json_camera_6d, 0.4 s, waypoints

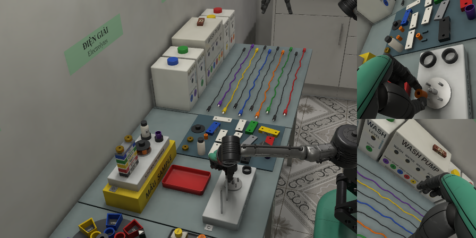R 437 -479 1703, 9 83 56, -93 -13 34, 96, tips 15 -12 123, 21 106 124, 4 106 125, -13 107 122, -28 104 102. L 158 183 1229, 9 82 56, 14 55 -82, 3, tips 15 -34 124, 16 -59 125, 7 -45 62, -10 -43 56, -22 -42 51. Base. Camera 929, -8 -83 -56
{"right": {"position": [0.437, -0.479, 1.703], "rotation": [-0.351, 0.548, -0.759, -0.933, -0.130, 0.336], "gripper": 0.096, "thumb": [0.015, -0.012, 0.123], "index": [0.021, 0.106, 0.124], "middle": [0.004, 0.106, 0.125], "ring": [-0.013, 0.107, 0.122], "little": [-0.028, 0.104, 0.102]}, "left": {"position": [0.158, 0.183, 1.229], "rotation": [0.985, -0.156, 0.068, 0.144, 0.550, -0.823], "gripper": 0.003, "thumb": [0.015, -0.034, 0.124], "index": [0.016, -0.059, 0.125], "middle": [0.007, -0.045, 0.062], "ring": [-0.010, -0.043, 0.056], "little": [-0.022, -0.042, 0.051]}, "base": [0.000, 0.000, 0.000]}

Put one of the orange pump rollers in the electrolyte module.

{"right": {"position": [0.437, -0.479, 1.703], "rotation": [-0.350, 0.548, -0.759, -0.933, -0.130, 0.336], "gripper": 0.096, "thumb": [0.015, -0.012, 0.123], "index": [0.021, 0.106, 0.124], "middle": [0.004, 0.106, 0.125], "ring": [-0.013, 0.107, 0.122], "little": [-0.028, 0.104, 0.102]}, "left": {"position": [0.157, 0.184, 1.228], "rotation": [0.985, -0.154, 0.071, 0.145, 0.544, -0.826], "gripper": 0.000, "thumb": [0.016, -0.044, 0.121], "index": [0.017, -0.049, 0.122], "middle": [0.007, -0.045, 0.062], "ring": [-0.011, -0.042, 0.056], "little": [-0.021, -0.041, 0.051]}, "base": [0.000, 0.000, 0.000]}
